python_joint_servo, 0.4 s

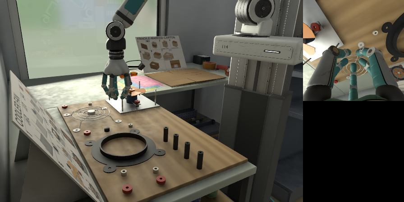R joints 35 46 98 0 36 -28, 512 -318 938, -1 0 -100, 99 -12 -1, 31, tips 0 -24 146, 22 -7 146, 14 19 146, -14 19 146, -22 -7 146. Torso joints 809. Base. Camera 1072 445 1243, -66 -67 -33, -71 70 1
arm.servo_j([0.612, 0.803, 1.705, -0.009, 0.637, -0.487])
arm.gripper.move(0.031)
arm.move_thumb(0.000, -0.024, 0.146)
arm.move_index(0.022, -0.007, 0.146)
arm.move_middle(0.014, 0.019, 0.146)
arm.move_ring(-0.014, 0.019, 0.146)
arm.move_little(-0.022, -0.007, 0.146)
torso.move(0.809)
base.move(0.000, 0.000, 0.000)

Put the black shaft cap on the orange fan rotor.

arm.servo_j([0.550, 0.844, 1.637, -0.009, 0.667, -0.499])
arm.gripper.move(0.032)
arm.move_thumb(0.000, -0.024, 0.147)
arm.move_index(0.022, -0.007, 0.147)
arm.move_ring(-0.014, 0.020, 0.147)
arm.move_little(-0.022, -0.007, 0.147)
